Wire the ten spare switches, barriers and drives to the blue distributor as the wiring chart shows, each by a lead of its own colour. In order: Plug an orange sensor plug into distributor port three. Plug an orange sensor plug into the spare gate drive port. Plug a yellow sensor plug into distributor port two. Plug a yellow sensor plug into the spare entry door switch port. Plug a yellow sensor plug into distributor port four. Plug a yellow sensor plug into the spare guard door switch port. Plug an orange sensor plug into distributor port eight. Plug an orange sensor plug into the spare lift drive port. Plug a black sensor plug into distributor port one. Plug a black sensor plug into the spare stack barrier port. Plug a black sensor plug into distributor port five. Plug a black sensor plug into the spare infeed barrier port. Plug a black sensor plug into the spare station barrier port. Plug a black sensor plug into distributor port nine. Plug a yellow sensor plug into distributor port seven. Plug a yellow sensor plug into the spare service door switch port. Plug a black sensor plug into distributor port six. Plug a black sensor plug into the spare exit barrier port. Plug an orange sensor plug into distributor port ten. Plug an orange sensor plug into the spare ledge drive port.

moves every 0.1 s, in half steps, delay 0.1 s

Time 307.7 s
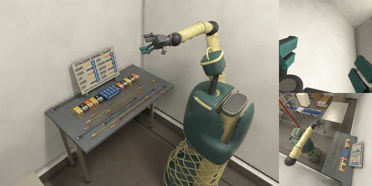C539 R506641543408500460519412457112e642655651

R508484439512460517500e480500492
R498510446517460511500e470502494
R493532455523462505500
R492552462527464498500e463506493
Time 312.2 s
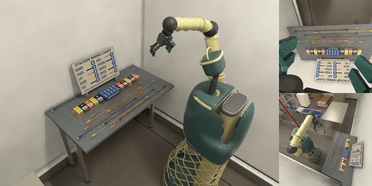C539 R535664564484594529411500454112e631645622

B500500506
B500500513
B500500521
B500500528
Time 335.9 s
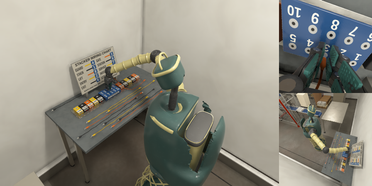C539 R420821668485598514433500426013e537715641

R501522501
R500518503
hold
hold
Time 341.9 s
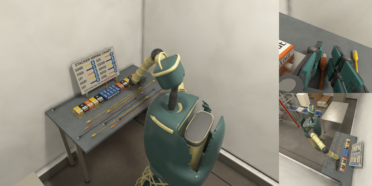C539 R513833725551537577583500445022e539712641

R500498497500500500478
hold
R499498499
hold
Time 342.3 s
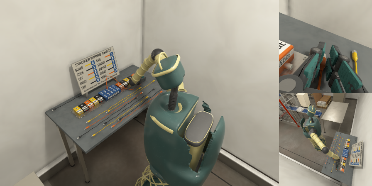C539 R513832725551537577583500445013e539712641

hold
hold
R493484490
R487464482
R479440469e511452491
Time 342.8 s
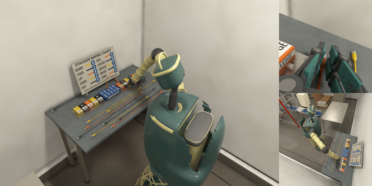C539 R512831724551537578584500445012e539710641

R472418460500506506500e518440490
R462400461499516518500e531430488
R454392470497524530500e541434489
R450392475495532540500e548444490
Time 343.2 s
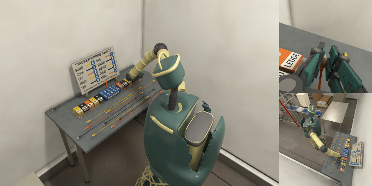C539 R505811716552543574579508439012e544697639

R450394480494536544500e549454491
R449396482494536547500e548462493
R447394483494536547500e544468494
R447394483494536547500e541472495
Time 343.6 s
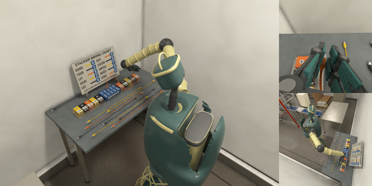C539 R493788711551564558555528421012e554686637

R447396483496536548500e537474493
R447396483496536548500e532476492
R446394482493536548500e529480492
R446394482493536548500e527482492
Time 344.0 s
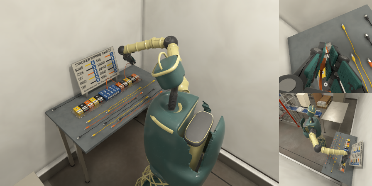C539 R482765708538582542520537409012e563680636

R446394482496536548500e524482492
R446394482496536548500e521482492
R446394482494536547500e520484494
R444402483494536547500
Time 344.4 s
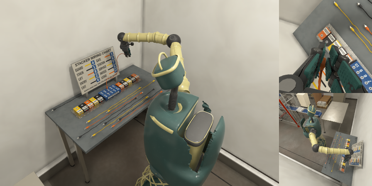C539 R470742704516594531481533408012e568676634

R440414482496536548500
R431446479494534550500
R426484477496534548500
R427534478497532544500e515526514
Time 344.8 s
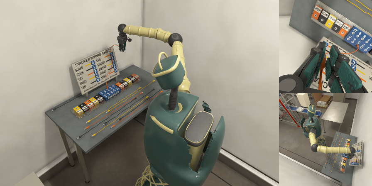C539 R456727699489596525447516416012e570673632

R437574479497526538500e516540521
R467606485496514524500e516544521
R495624490e515542519
R507632493500500503500e512544519
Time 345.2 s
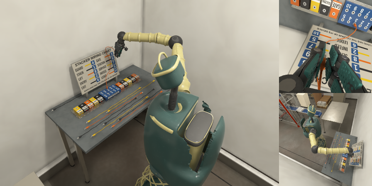C539 R446744696472593526433501426012e572680636

R507632493e505542518
R508632491e498542517
R508630491e496542516
R510630493e491544516
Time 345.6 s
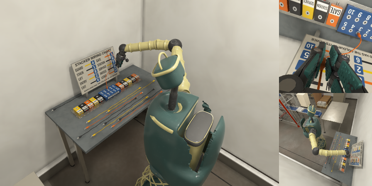C539 R447773694472592526432500426012e573689640

R507626493e485540513
R507614493e483536512
R507596493e483530509
R504568493e489524506
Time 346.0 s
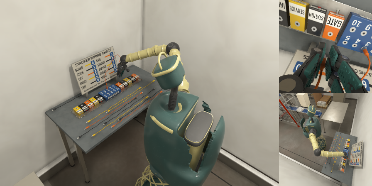C539 R449800694472592526432500426012e570698643

R503544494
R503520497
hold
hold
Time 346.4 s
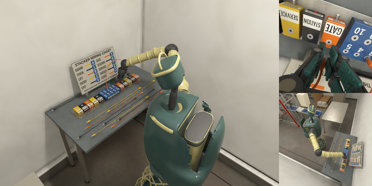C539 R449808693472592526432500426012e567701644

hold
hold
R495524490
R495546482
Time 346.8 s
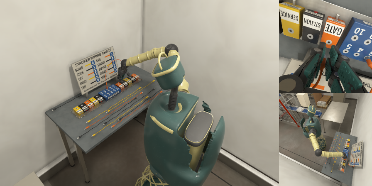C539 R449808693472592526432500426012e568701644

R498550487
R498540496e490520505
R500526497
R500516497
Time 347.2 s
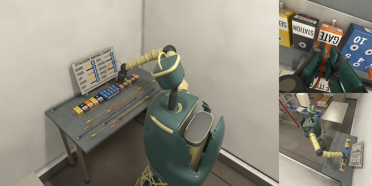C539 R449819691472592526432500426012e564704644

R499510499499498499500
R499508499497498497500
R499508499
hold
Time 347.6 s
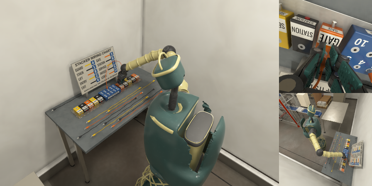C539 R449820691472593526433500426012e563706644

hold
R499506499496500493500
R497504500491500489500
R496504502488500489500
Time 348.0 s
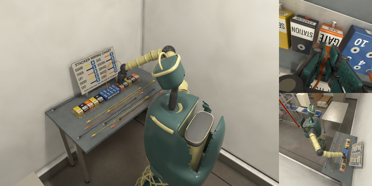C539 R448820691475594524433501426012e562706644

R496506502488500489500
R496506502488500486500
R496508502488500486500
R496518502491500492500
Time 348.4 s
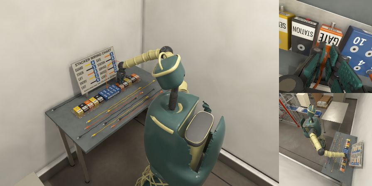C539 R448819692483597516433501426012e557707644

R499528501
R503532500
R503536503
hold
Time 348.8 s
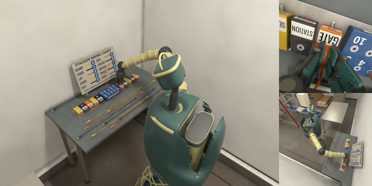C539 R447820692484597515433501426013e555708644

R500526503
R500524500
hold
hold
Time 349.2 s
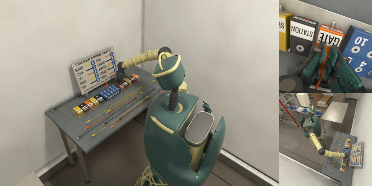C539 R447821692484598515433501426012e554708644

R500510500494500495500
R499500499491500492500
R499498499494500492500
R497500497497500494500
